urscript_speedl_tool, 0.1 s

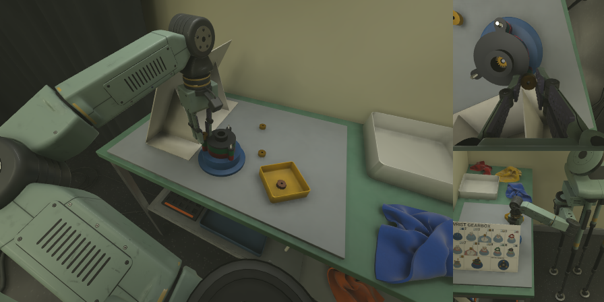R -68 334 410, 0 100 0, -79 0 -62, 24. Base. Head 18 45. Camera 460, 0 71 71, 100 0 0

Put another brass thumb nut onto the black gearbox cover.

speedl(in_tool([-0.003, -0.001, 0.000, 0.00, 0.00, 2.22]), a=5)
rq_move(211)
set_base([0.000, 0.000, 0.00])
set_head([0.00, 0.00])
